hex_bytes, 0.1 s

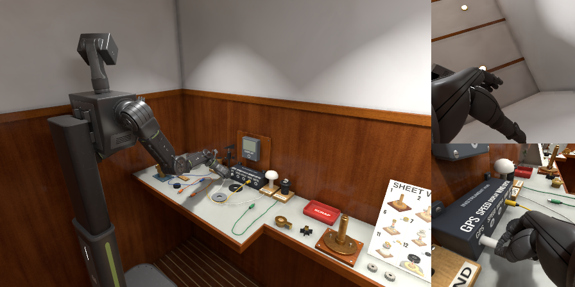R 59 687 1264, 35 81 46, 73 7 -68, 0, tips 12 34 104, 13 49 106, 5 37 54, -8 36 47, -18 34 43. L -449 243 1353, -6 -70 72, -57 61 55, 81, tips 13 10 103, 18 -89 104, 3 -90 105, -11 -90 102, -24 -88 86. Base. Camera 731, -1 35 94, 100 3 0

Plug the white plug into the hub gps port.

7EE8017FD800800800FFF8008008007FF81280280080080080080080080080080080B804804800800800000800800800800800800800800800800800800800800800805800802
